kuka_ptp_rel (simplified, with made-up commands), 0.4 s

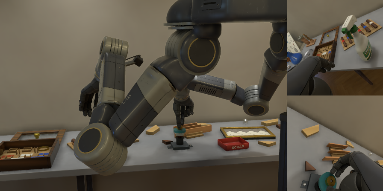R joints 21 43 -67 92 2 -111 90, 508 -141 102, 0 0 -100, 65 -76 0, 27, tips 15 26 124, 23 68 125, 6 68 125, -10 40 66, -21 39 59. L joints 68 50 -64 125 42 -98 28, 429 260 225, 0 0 -100, -100 0 0, 96, tips 15 12 123, 21 -106 124, 4 -106 125, -13 -107 122, -28 -104 102. Torso joints 565. Base. Camera -469 762 487, 79 -58 -20, -60 -80 -3

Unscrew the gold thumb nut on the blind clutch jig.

R: PTP_REL {A1 -0.40, A2 -1.06, A3 -0.36, A4 -1.85, A5 -0.91, A6 1.29, A7 1.16}
R: GRIP(29.8)
R: SET_little({little_x -1.0, little_y 0.0, little_z 0.5})
L: PTP_REL {A1 -0.05, A2 -0.02, A3 -0.06, A4 -0.14, A5 -0.07, A6 0.09, A7 -0.03}
